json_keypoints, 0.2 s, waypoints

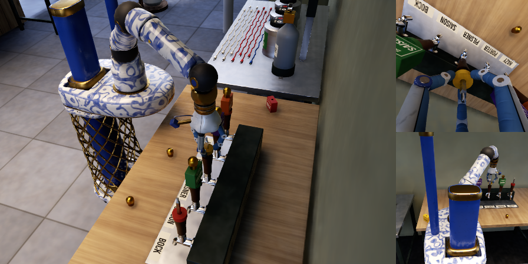R 521 -338 246, 1 0 -100, -1 100 0, 34, tips 0 -23 147, 23 14 146, -22 13 147. Base. Camera 766 -1020 941, -28 70 -66, 94 34 -4
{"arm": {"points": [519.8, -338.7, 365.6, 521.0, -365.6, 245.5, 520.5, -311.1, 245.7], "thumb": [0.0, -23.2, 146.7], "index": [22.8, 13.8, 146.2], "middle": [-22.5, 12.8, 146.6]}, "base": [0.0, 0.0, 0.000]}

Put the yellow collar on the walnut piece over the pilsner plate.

{"arm": {"points": [519.6, -338.6, 350.3, 521.1, -358.3, 230.3, 520.7, -318.6, 230.3], "thumb": [0.0, -14.2, 143.2], "index": [12.1, 8.3, 142.2], "middle": [-10.8, 5.5, 142.0]}}
